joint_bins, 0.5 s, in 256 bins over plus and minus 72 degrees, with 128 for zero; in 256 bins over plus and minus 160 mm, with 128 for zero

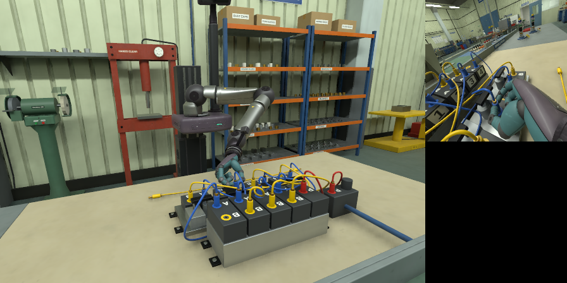R joints -61 92 -60 112 13 -15 148, 600 -42 886, 81 6 -59, 12 -99 5, 1, tips 21 37 106, 18 60 107, 7 45 62, -10 43 56, -22 42 51. Torso joints 743. Base. Camera 1195 -350 1212, -90 35 -25, 37 93 -3

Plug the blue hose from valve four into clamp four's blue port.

128 125 127 129 127 128 127 20 127 102 147 121 156 149 128 128 128 128 128 128 128 128 128 128 128 128 128
